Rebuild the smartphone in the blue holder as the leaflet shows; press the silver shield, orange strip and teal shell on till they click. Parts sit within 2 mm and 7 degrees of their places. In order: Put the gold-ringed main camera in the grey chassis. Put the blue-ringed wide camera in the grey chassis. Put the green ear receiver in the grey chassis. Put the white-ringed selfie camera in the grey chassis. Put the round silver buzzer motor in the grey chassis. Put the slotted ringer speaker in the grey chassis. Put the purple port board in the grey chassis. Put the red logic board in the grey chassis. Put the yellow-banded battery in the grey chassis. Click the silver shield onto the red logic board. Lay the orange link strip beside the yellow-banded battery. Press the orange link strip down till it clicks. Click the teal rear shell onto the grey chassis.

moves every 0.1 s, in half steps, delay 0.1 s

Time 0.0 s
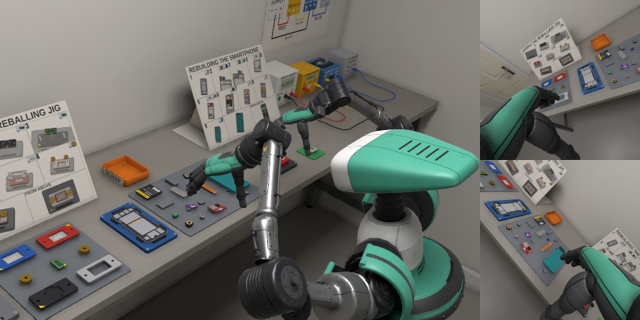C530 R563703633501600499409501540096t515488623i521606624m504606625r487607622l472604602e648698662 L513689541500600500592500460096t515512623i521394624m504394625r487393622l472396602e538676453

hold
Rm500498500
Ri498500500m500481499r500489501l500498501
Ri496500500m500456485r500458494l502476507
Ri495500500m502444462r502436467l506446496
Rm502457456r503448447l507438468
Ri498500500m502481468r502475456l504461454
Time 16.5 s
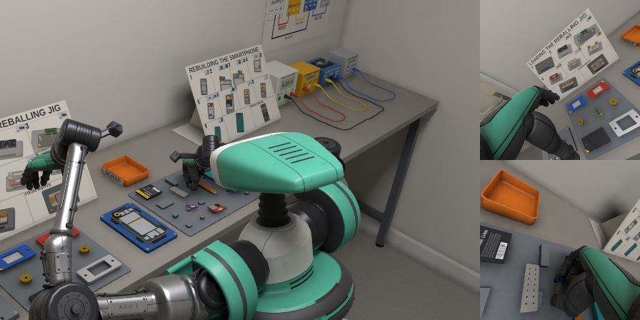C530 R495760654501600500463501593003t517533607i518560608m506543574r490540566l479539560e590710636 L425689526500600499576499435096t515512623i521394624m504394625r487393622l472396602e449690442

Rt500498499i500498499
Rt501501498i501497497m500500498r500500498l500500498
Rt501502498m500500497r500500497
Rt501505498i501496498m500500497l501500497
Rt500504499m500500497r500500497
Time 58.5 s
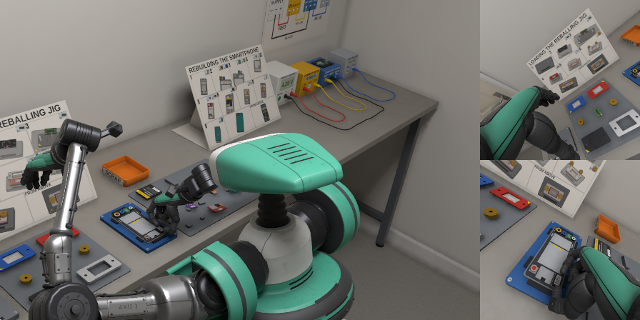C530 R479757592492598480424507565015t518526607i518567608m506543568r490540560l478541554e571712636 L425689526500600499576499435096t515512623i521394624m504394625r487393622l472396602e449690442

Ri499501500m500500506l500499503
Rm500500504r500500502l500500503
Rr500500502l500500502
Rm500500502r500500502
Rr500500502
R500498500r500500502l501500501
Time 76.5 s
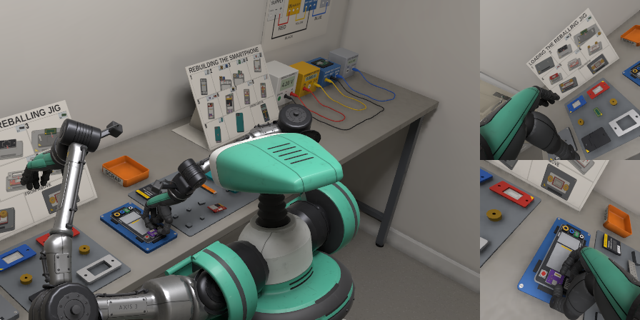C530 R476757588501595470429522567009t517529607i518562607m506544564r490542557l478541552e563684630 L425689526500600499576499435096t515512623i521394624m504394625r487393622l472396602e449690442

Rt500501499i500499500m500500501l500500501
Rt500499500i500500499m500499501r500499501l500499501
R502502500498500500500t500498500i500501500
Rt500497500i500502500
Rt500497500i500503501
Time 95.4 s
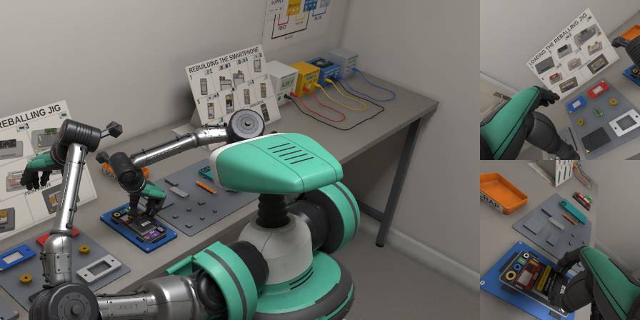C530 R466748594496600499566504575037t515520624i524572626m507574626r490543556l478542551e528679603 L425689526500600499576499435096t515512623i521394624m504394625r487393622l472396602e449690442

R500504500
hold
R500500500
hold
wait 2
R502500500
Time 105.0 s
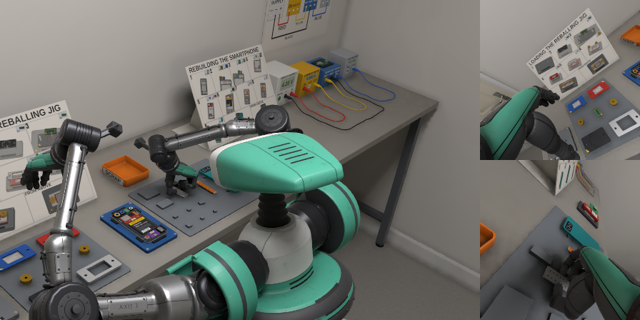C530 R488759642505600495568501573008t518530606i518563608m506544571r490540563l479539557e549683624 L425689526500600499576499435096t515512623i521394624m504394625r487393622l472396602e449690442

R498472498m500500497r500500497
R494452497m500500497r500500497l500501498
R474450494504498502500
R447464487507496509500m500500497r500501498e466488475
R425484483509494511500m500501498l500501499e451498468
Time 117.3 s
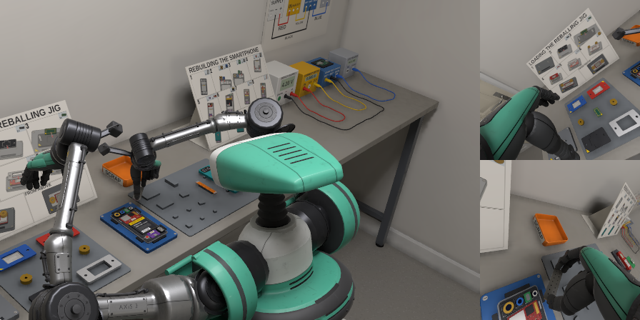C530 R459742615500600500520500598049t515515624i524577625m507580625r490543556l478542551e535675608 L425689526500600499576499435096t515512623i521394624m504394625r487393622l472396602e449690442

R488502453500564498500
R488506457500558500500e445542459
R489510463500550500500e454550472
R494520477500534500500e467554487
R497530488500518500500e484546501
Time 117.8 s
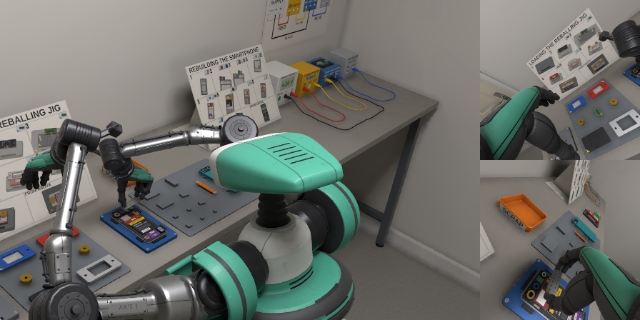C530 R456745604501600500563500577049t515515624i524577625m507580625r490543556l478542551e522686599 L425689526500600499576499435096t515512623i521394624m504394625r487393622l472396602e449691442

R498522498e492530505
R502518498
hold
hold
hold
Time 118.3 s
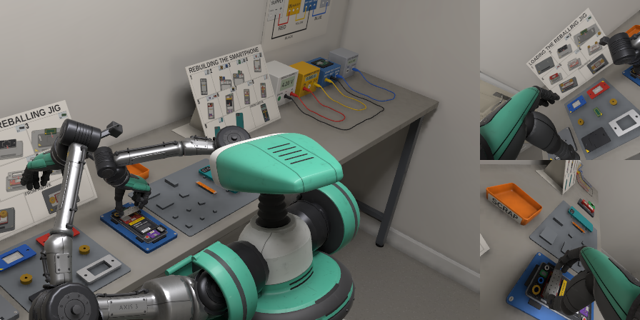C530 R456748604500600500566500575049t515515624i524577625m507580625r490543556l478542551e521690600 L425689526500600499576499435096t515512623i521394624m504394625r487393622l472396602e449690442

hold
R500502498
R500504498502500498500e498512500
R500508498e496520502
R502512498e496518504
R502514500e501514506
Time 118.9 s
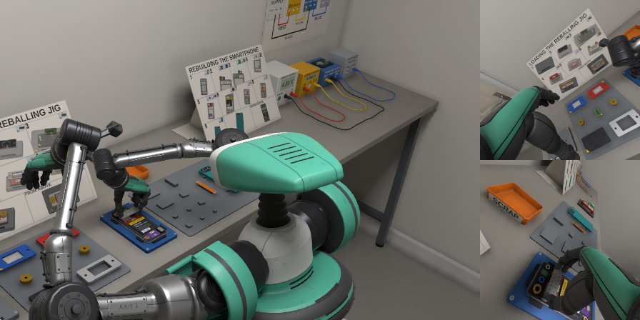C530 R456751603501600501566498575049t515515624i524577625m507580625r490543556l478542551e520693600 L425689526500600499576499435096t515512623i521394624m504394625r487393622l472396602e449690442

R500514500
R500510500
R500504500
R500504500
hold
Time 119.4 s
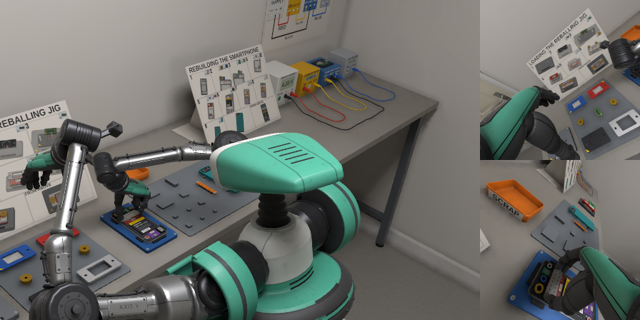C530 R456752604501600501566499575049t515515624i524577625m507580625r490543556l478542551e520695601 L425689526500600499576499435096t515512623i521394624m504394625r487393622l472396602e449690442

hold
R500506500
R500508500
R500514500
R500520500e498518504
R500526500e496522504
R500530500e498522504
R500532500
hold
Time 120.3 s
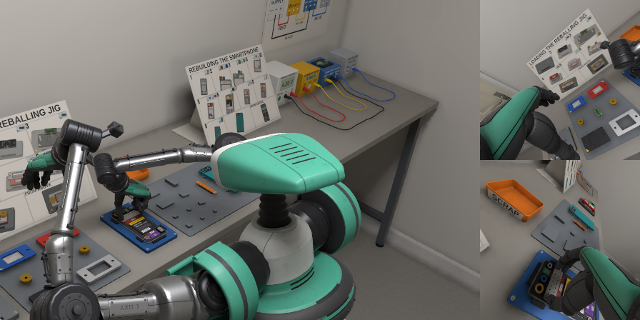C530 R456752604500600502566499575049t515514624i524577625m507579625r490543556l478542551e520697602 L426689526500600499576500435096t515512623i521394624m504394625r487393622l472396602e450690442

R498530500498500498500
hold
hold
R500528500
R500518500
R500510500e498494498
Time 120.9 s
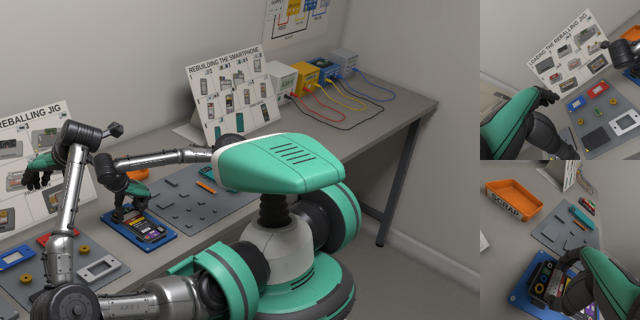C530 R456752604500600501566499575049t515514624i524577624m507579625r490543556l478542551e520697602 L425689526500600499576500435096t515512623i521394624m504394625r487393622l472396602e449690442

R500506500e498490496
R500502498
hold
R500502500
hold
hold
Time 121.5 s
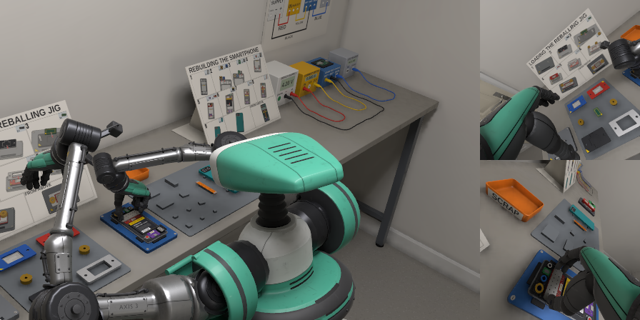C530 R456752603501600501566499575049t515515624i524577625m507580625r490543556l478542551e520695601 L425689526500600499576499435096t515512623i521394624m504394625r487393622l472396602e449690442

Rt501507499i499498500m499496499
Rt500502500i500502501m499499500r500498503l500500502
Rt500497500i500505500m500503500r500497507l501498504
Rt500495500i500506500m500504500r500498509l501497507
Rt500494500i500507500m500505500r500499507l501498506
Rt500494500i500503500m500503500
Rt501494500m500501500l500500502
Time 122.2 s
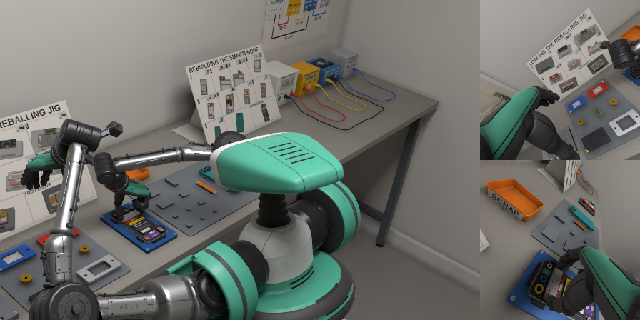C530 R456752604501600501566499575057t515512624i524584625m506584625r490540566l479539558e520695601 L425689526500600499576499435096t515512623i521394624m504394625r487393622l472396602e449690442

hold
Rt501495501
Rt500496501
Rt500498501
Rt500502500
Rt500504499
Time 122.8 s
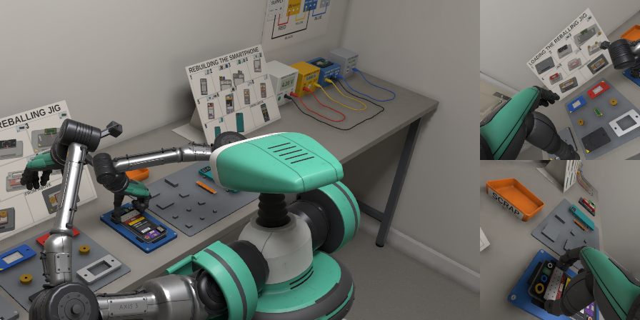C530 R456752603501600501566499575062t515507625i524584625m506584625r490540566l479539559e520695601 L425689526500600499576499435096t515512623i521394624m504394625r487393622l472396602e449690442

R500496500
R500488500
R502472500e506478499
R506454505500496500500e510460499
R519450516500486500500e529446517
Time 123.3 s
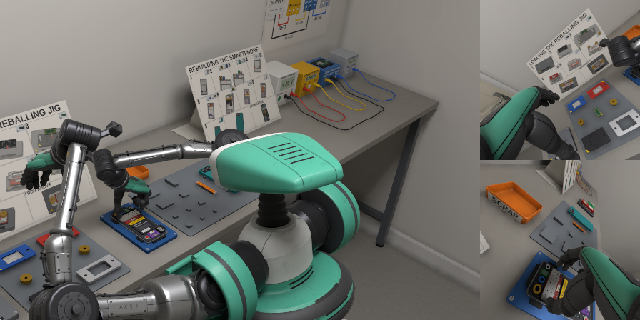C530 R456747604501600501565499576059t515510624i524584625m506584625r490540566l479539559e521691601 L425689526500600499576499435096t515512623i521394624m504394625r487393622l472396602e449690442

R537460533500470500500e551436541
R556478553500458500500t500495500i500505500m500505500e579444565
R569490566500446500500t500492500i500507500m500507500e600448575
R576500571500440498500e616450570
R578494571500440500500e627462565
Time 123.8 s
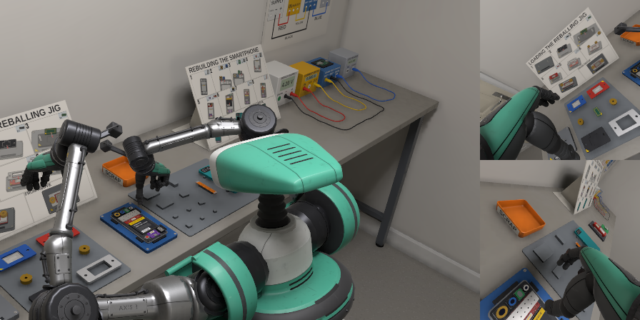C530 R473741620500600501524499597073t515503624i524591625m506591625r490540566l479539559e543676616 L425689527500600499576499435096t515512623i521394624m504394625r487393622l472396602e449690442

R580500567498440498500e633496568
R578500569498438498500
R578500573500438500500
R580500573500440500500
R580498571500440498500
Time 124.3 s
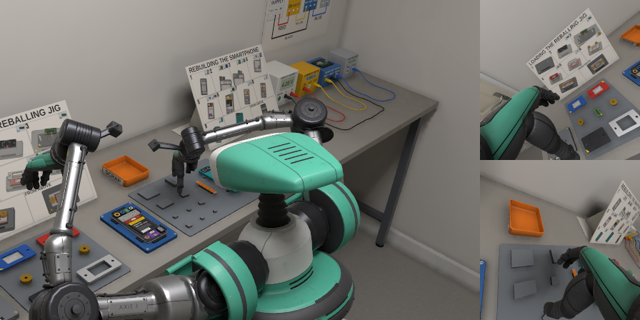C530 R491742637500600500473500596074t515502624i524591625m506591625r490540566l479539559e581680631 L425689526500600499576499435096t515512623i521394624m504394625r487393622l472396602e449690442

R578498571500440498500e642556502
R571504564500444500500
R560512553500454500500
R543522540500468498500
R522532522500482498500
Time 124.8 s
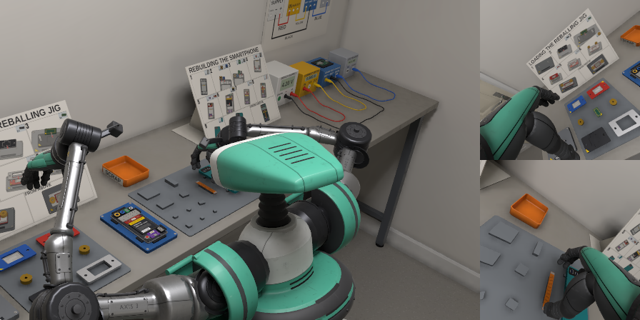C530 R508745652501600499433501574074t515502624i524591625m506591625r490540566l479539559e610695630 L425689526500600499576499435096t515512623i521394624m504394625r487393622l472396602e449690442

R507530509
R502520502
R500510500500500500500
hold
hold
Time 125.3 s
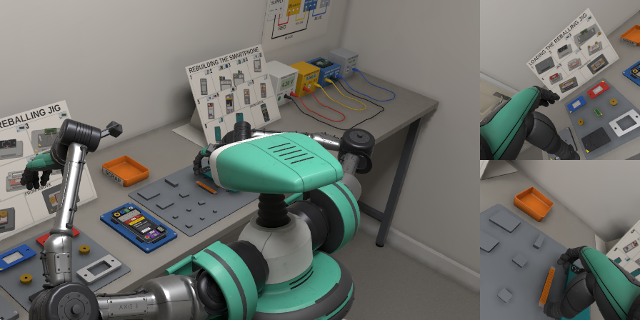C530 R509749653501600499431501573074t515502624i524591625m506591625r490540566l479539559e611697630 L425689526500600499576499435096t515512623i521394624m504394625r487393622l472396602e449690442

hold
R500500498
R500504498
R502512500
R502518500
R500520500
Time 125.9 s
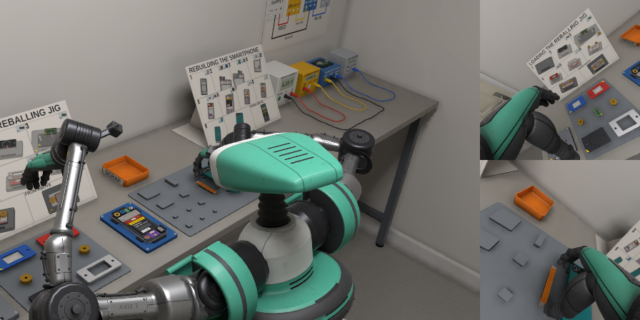C530 R509751653501600500431501573074t515502624i524591625m506591625r490540566l479539559e611698630 L425689526500600499576499435096t515512623i521394624m504394625r487393622l472396602e449690442

R500520500
R500514500
hold
R500502500
Rt500506500i500496500m500497500
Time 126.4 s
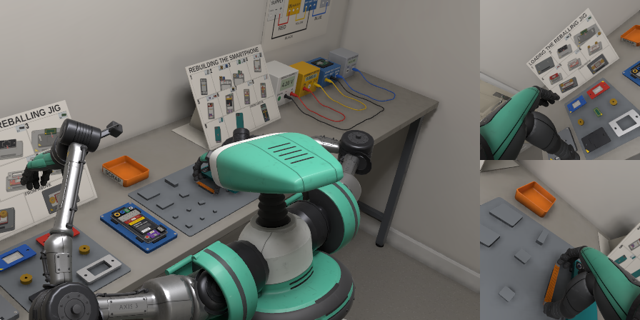C530 R509754653501600499431501573074t515502624i524591625m506591625r490540566l479539559e611698630 L425689526500600499576499435096t515512623i521394624m504394625r487393622l472396602e449690442

Rt500508500i500494500m500495500
Ri500494500m500495500
Ri500495500m500495500
Rt500505500m500498500
Rt500509500i500495500m500497500r500500498l500500498
Rt500511500r500500497l501500497
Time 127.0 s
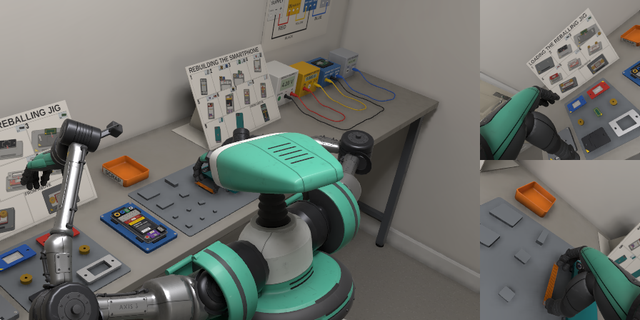C530 R509754653501600500431501573062t515508624i524586625m506585625r490540566l478539559e611698630 L425689526500600499576499435096t515512623i521394624m504394625r487393622l472396602e449690442

Rm500498500
Rr500500497l501501497
Rr500500497
Rl500501498
Rt501509500r500500498l500500498
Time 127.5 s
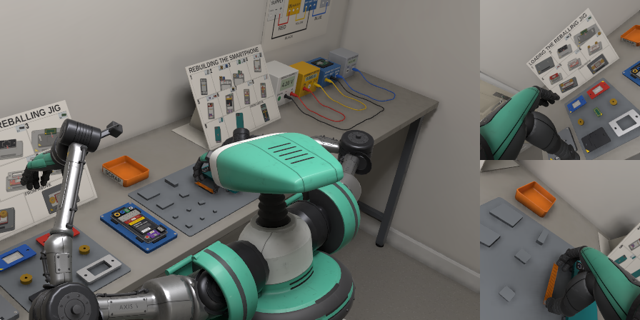C530 R509754653501600499431501573060t515510624i524587625m506583625r490540561l479540555e611698630 L425689526500600499576499435096t515512623i521394624m504394625r487393622l472396602e449690442

Rt501505500i499497500m500502500r500501500l501500500
Rt500498500i499501500m500506500r500500502l500500502
Rt500493500i499504500m500508500l500499502
Rt500492500i500505500r500500502
Rt500492500i500505500r500500502l500500502
Rt500494500i500504500r500500502l500500502
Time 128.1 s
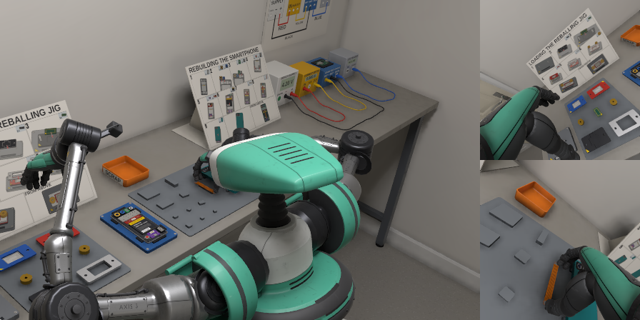C530 R509754653501600499431501573071t515504625i524590625m506590625r490540563l479539556e611698630 L425689526500600499576499435096t515512623i521394624m504394625r487393622l472396602e449690442

Rm500501500r500500502
Rt501500500r500500502l500500502
R500496498i500499500m500499500
R500490498t501511501i500494501m500495500r500501500l501500500
R500480500t500502500i500499500m500501500r500500501l501500501
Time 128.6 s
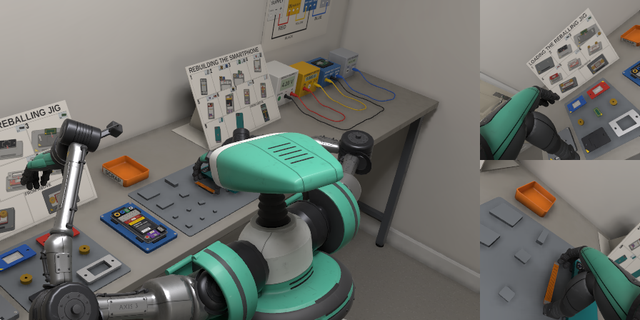C530 R509754653501600499431501573075t515501625i524592625m506591625r490540566l478539559e611698630 L425689526500600499576499435096t515512623i521394624m504394625r487393622l472396602e449690442

R500472500m500502500
R500476500m500503500l500500501
R500484500
hold
hold
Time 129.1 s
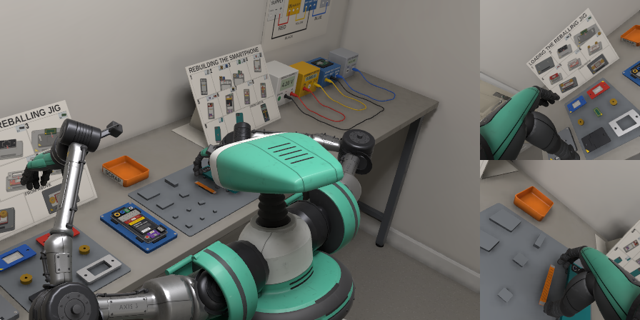C530 R509749653501600499431501573074t515503625i524592625m506591625r490540566l479539560e611698630 L425689526500600499576499435096t515512623i521394624m504394625r487393622l472396602e449690442

hold
R498500500500498500500
R496504500500494500500
R498512500
R500518498
R500520498500498500500
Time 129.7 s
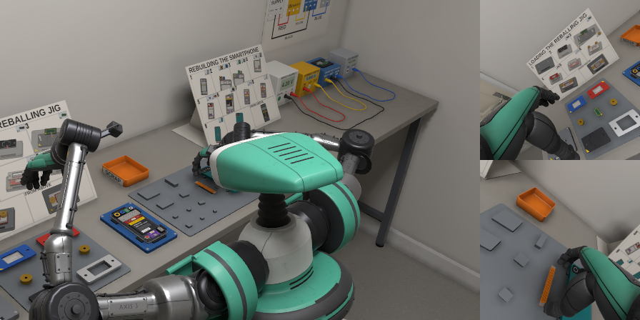C530 R508750653501600499430501571074t515503625i524592625m506591625r490540566l479539560e611698630 L425689526500600499576499435096t515512623i521394624m504394625r487393622l472396602e449690442

R500520500
R500514500
R500506500
R500502500
hold
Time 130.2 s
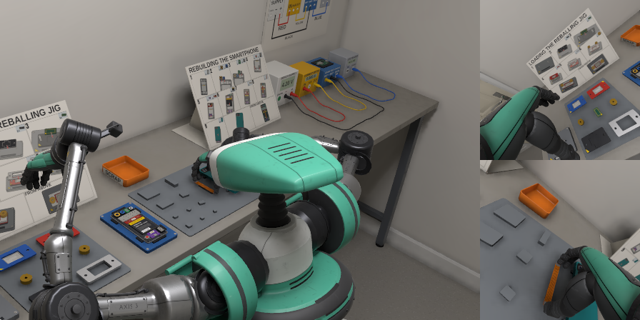C530 R508754653501600499429501570074t515503624i524592625m506591625r490540566l479539560e611699630 L425689526500600499576499435096t515512623i521394624m504394625r487393622l472396602e449690442

Rt500505500i500494500m500495500
hold
Rm500495500
Rt500505500i500495500m500496500
Rt500502500i500498500m500499500
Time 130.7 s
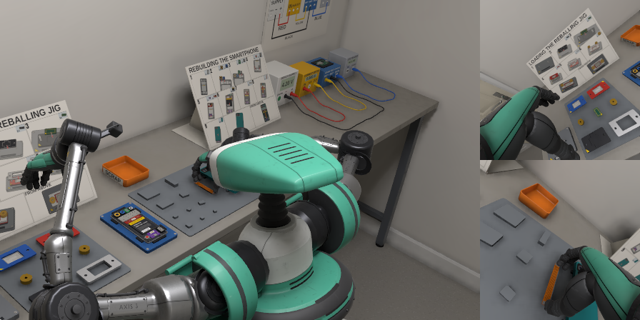C530 R508754653501600500429501570063t515508624i524586625m506585625r490540566l479539560e611699630 L425689526500600499576499435096t515512623i521394624m504394625r487393622l472396602e449690442

Rt500507500i500495500m500497500r500500498l500500498
Rt500509500i500494500m500496499r500500497
Rl501500497
Rr500500497
Rm500499500r500500497l501501497
hold
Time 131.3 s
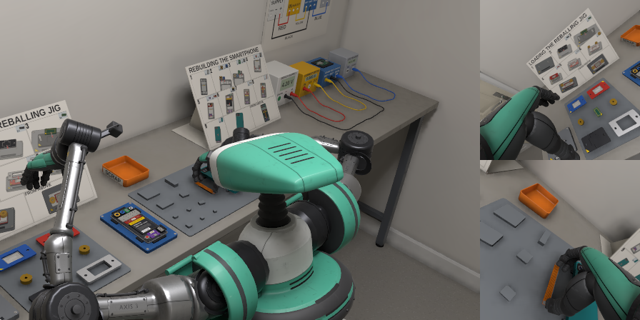C530 R508754653501600499429501570060t515508625i524585625m506581624r490540563l479539557e611699630 L425689526500600499576499435096t515512623i521394624m504394625r487393622l472396602e449690442

Rr500500497l500500498
Rr500500497l500500498
R500500500
R500498500r500501497l500501498
R500492500
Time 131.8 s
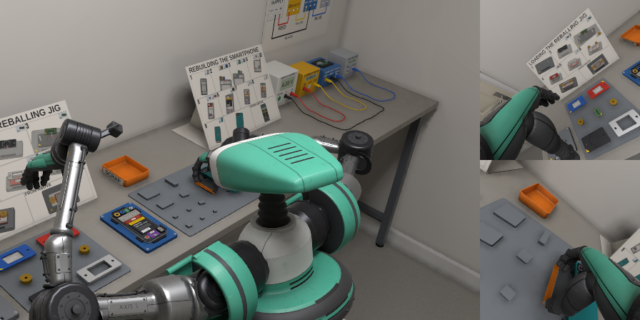C530 R508754653501600499429501570059t514509625i524586625m506581624r491540558l479540553e611699630 L425689526500600499576499435096t515512623i521394624m504394625r487393622l472396602e449690442

R500484500
R498470498r499501499l500501499
R495452492
R482450476
R466464453r500502499e465468507
